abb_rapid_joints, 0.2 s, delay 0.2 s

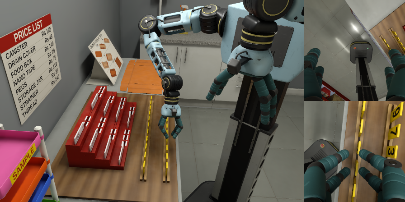R joints 64 68 -111 125 37 -43 122, 353 -188 114, 27 26 -93, 73 -68 2, 16, tips 19 -16 131, 19 16 131, -19 16 131, -19 -15 131. L joints 118 25 -104 71 -66 97 -46, 539 134 492, 0 0 -100, 0 -100 0, 112, tips 19 66 131, 19 -66 131, -19 -66 131, -19 66 131. Torso joints 908. Base. Camera 1027 304 774, -64 -57 -51, -68 73 4
T_ROB_R: MoveAbsJ [63.6,67.7,-111.0,125.5,37.1,-42.5,121.6], vmax, fine, tool0;
T_ROB_R: g_MoveTo 15.6;
T_ROB_R: Set_thumb [18.6,-16.3,131.3];
T_ROB_R: Set_index [18.6,15.5,131.3];
T_ROB_R: Set_middle [-18.6,15.5,131.3];
T_ROB_R: Set_ring [-18.6,-15.5,131.3];
T_ROB_L: MoveAbsJ [118.3,24.7,-103.8,70.5,-65.5,97.2,-45.7], vmax, fine, tool0;
T_ROB_L: g_MoveTo 111.7;
T_ROB_L: Set_thumb [18.6,66.1,131.0];
T_ROB_L: Set_index [18.6,-66.1,131.1];
T_ROB_L: Set_middle [-18.6,-66.1,131.0];
T_ROB_L: Set_ring [-18.6,66.1,131.0];
Set_torso [907.7];
Set_base [0.0,0.0,0.0];

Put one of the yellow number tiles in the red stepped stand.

T_ROB_R: MoveAbsJ [61.3,67.2,-111.9,122.8,32.1,-39.6,130.9], vmax, fine, tool0;
T_ROB_R: g_MoveTo 16.1;
T_ROB_R: Set_thumb [18.6,-16.3,130.8];
T_ROB_R: Set_index [18.6,15.9,131.4];
T_ROB_R: Set_middle [-18.6,15.9,131.4];
T_ROB_R: Set_ring [-18.6,-15.9,131.4];
T_ROB_L: MoveAbsJ [118.3,24.7,-103.8,70.5,-65.5,97.3,-45.8], vmax, fine, tool0;
Set_base [-0.2,0.0,0.0];
